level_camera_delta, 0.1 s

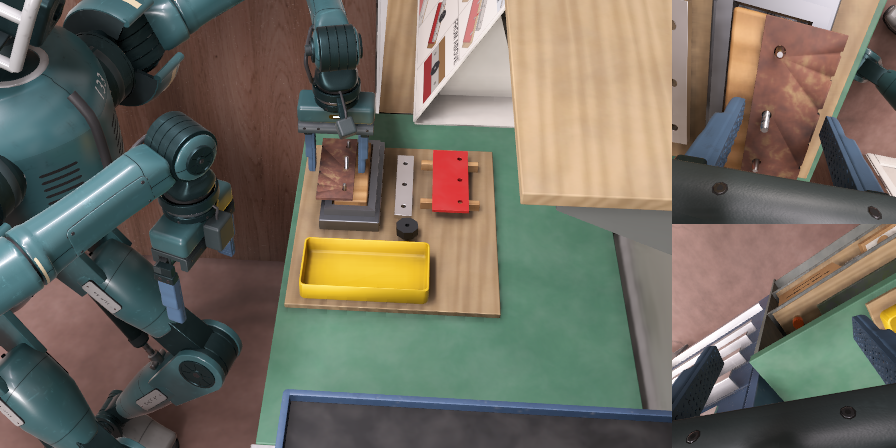R -177 888 826, 0 100 0, 41 0 91, 110. L -13 990 1159, -1 100 0, -100 -1 7, 65. Base. Camera 1049, -1 69 72, 100 2 0

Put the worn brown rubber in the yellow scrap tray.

R500500500 L500500500500500500460 B500500500
